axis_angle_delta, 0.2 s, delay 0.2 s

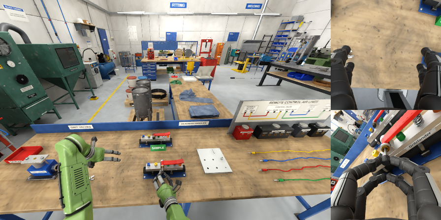R 448 3 83, 91 26 -32, -5 -71 -70, 10, tips 19 -13 146, 18 14 146, -18 7 143, -18 -5 143. L 515 313 158, 38 -9 -92, 11 -98 14, 126, tips 18 74 147, 18 -74 147, -18 -74 147, -18 74 147. Base. Camera 119 -4 733, 84 -5 -54, -6 -100 0

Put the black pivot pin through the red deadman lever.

right position: 0.5 0.0 -0.1; rotation: 0.47 0.85 0.23 0.1; gripper: 0.0; thumb: 0.0 3.1 -1.9; index: 0.0 -4.2 -2.9; middle: 0.0 -3.3 -2.4; ring: 0.0 3.3 -2.4
left position: 0.1 0.0 0.0; rotation: -0.01 1.00 -0.06 0.1
base: 0.0 0.0 0.0
